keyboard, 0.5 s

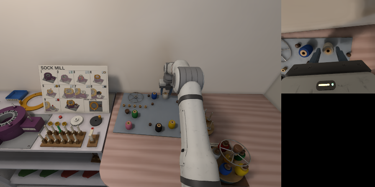R 185 663 770, 1 99 10, 100 0 -2, 51. Base. Camera 721, 0 65 76, 100 0 0

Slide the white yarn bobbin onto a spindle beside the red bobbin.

> f6 x15
